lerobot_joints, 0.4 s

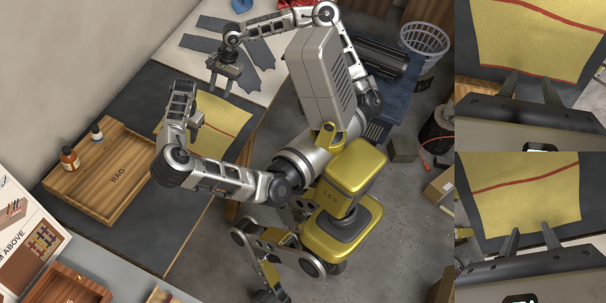R joints 127 12 -126 83 -34 63 -59, 460 0 875, -8 28 -96, 96 27 0, 45. L joints -44 134 52 111 118 -79 -22, 399 213 872, 0 0 -100, -96 -27 0, 48. Torso joints 227. Base. Camera -266 809 2052, 37 -45 -82, -71 -70 6
{"right_j1.pos": 126.6, "right_j2.pos": 12.5, "right_j3.pos": -126.1, "right_j4.pos": 82.9, "right_j5.pos": -34.0, "right_j6.pos": 63.3, "right_j7.pos": -59.1, "right_grip.pos": 41, "left_j1.pos": -44.2, "left_j2.pos": 133.9, "left_j3.pos": 52.4, "left_j4.pos": 111.3, "left_j5.pos": 117.8, "left_j6.pos": -78.9, "left_j7.pos": -22.2, "left_grip.pos": 43, "t1.pos": 226.9, "forward.pos": 0.0, "left.pos": 0.0, "turn_left.pos": 0.0}

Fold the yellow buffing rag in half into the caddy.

{"right_j1.pos": 125.5, "right_j2.pos": 13.5, "right_j3.pos": -127.6, "right_j4.pos": 86.9, "right_j5.pos": -35.9, "right_j6.pos": 58.7, "right_j7.pos": -57.0, "right_grip.pos": 41, "left_j1.pos": -46.5, "left_j2.pos": 133.9, "left_j3.pos": 50.9, "left_j4.pos": 113.0, "left_j5.pos": 115.1, "left_j6.pos": -75.5, "left_j7.pos": -22.2, "left_grip.pos": 43, "t1.pos": 226.8, "forward.pos": -0.2, "left.pos": 0.0, "turn_left.pos": 0.0}
